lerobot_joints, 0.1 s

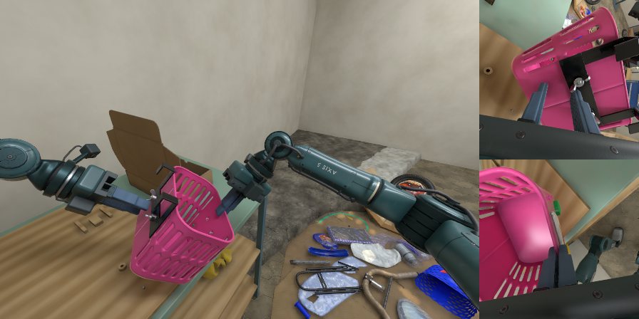R joints 71 31 -64 88 -74 77 -140, 480 -17 163, -15 67 -73, 14 -71 -69, 2. L joints 85 64 -79 106 119 -60 14, 469 164 208, 15 -71 -69, -43 -67 60, 34. Torso joints 378. Base. Camera 120 -12 503, 87 -12 -48, -13 -99 0
{"right_j1.pos": 71.4, "right_j2.pos": 30.8, "right_j3.pos": -64.3, "right_j4.pos": 87.8, "right_j5.pos": -73.6, "right_j6.pos": 76.6, "right_j7.pos": -140.0, "right_grip.pos": 2, "left_j1.pos": 85.2, "left_j2.pos": 63.6, "left_j3.pos": -78.9, "left_j4.pos": 106.3, "left_j5.pos": 119.1, "left_j6.pos": -60.0, "left_j7.pos": 14.0, "left_grip.pos": 31, "t1.pos": 378.4, "forward.pos": 0.0, "left.pos": 0.0, "turn_left.pos": 0.0}

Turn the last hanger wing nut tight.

{"right_j1.pos": 70.8, "right_j2.pos": 31.1, "right_j3.pos": -63.7, "right_j4.pos": 87.8, "right_j5.pos": -72.6, "right_j6.pos": 76.4, "right_j7.pos": -141.2, "right_grip.pos": 0, "left_j1.pos": 85.2, "left_j2.pos": 61.7, "left_j3.pos": -78.9, "left_j4.pos": 102.2, "left_j5.pos": 119.7, "left_j6.pos": -61.3, "left_j7.pos": 14.7, "left_grip.pos": 31, "t1.pos": 378.6, "forward.pos": 0.0, "left.pos": 0.0, "turn_left.pos": 0.0}
